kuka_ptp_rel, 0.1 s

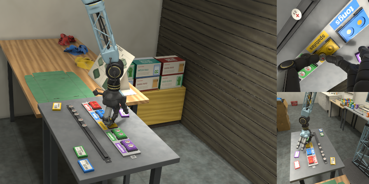R joints 29 75 -3 85 12 20 -68, 663 -352 34, 3 1 -100, 89 45 3, 17, tips 0 -22 158, 30 111 167, 0 18 160, -30 117 164. Torso joints 878. Camera -317 -1491 846, 65 65 -39, 73 -68 10

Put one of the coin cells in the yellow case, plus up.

PTP_REL {A1 0.06, A2 0.19, A3 0.05, A4 -0.09, A5 -0.03, A6 -0.11, A7 -0.03}
GRIP(13.0)
SET_middle({middle_x 0.0, middle_y 1.4, middle_z 0.7})
